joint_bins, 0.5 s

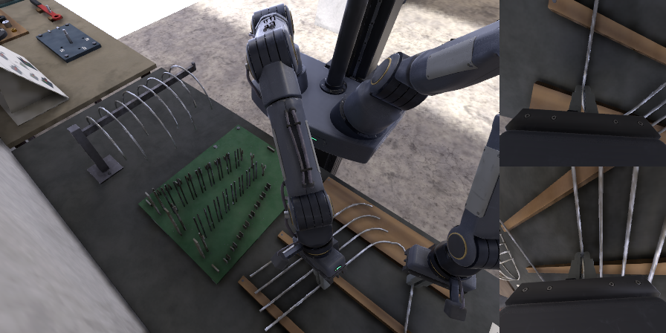R joints -41 85 5 48 -9 40 61, 500 317 24, 11 41 -90, -23 -88 -43, 4. L joints 22 32 -25 103 -4 33 -22, 362 474 25, 0 0 -100, 29 -96 0, 5. Torso joints 575. Base. Camera 720 299 684, -43 -40 -81, -66 75 -1

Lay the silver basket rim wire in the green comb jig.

131 92 128 159 129 133 127 0 95 96 116 142 113 151 151 0 128 128 128 128
